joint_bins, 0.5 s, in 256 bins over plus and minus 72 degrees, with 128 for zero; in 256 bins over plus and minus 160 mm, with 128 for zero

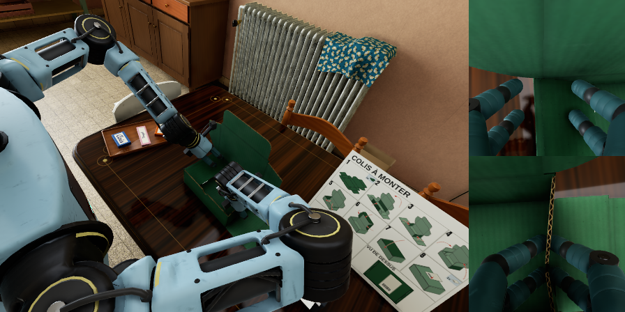R joints 96 30 -125 106 -118 56 1, 489 -118 39, 35 -2 -94, -5 -100 0, 0, tips 19 -5 131, 19 8 131, -19 9 129, -19 -5 128. L joints 99 29 -126 110 -137 55 10, 527 88 85, 59 -7 -81, -8 -100 2, 48, tips 18 32 131, 19 -32 131, -19 -33 131, -19 33 132. Torso joints 671. Base. Camera 125 -350 715, 53 44 -72, 73 -67 13

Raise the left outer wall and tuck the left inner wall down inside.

128 128 128 128 128 128 128 0 128 128 128 128 128 128 128 128 128 128 128 128 127 127 128 127 126 130 130 110 128 128 128 128 128 128 128 128 128 128 127 128 128 128 128 128
